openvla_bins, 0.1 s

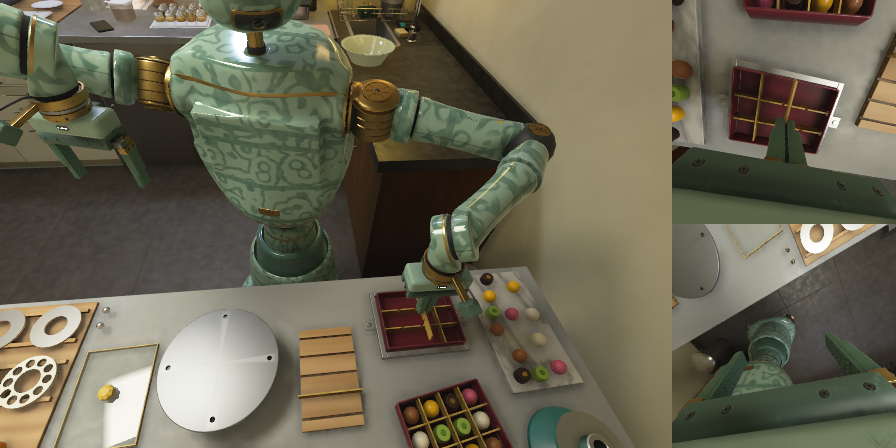R -397 -87 552, -4 66 75, -99 -14 7, 110. L 178 168 637, -4 71 71, -99 4 -9, 1. Base. Camera 659, 4 -66 -75

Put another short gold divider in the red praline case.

128 128 128 128 128 128 255 128 130 131 128 128 128 0 128 128 128
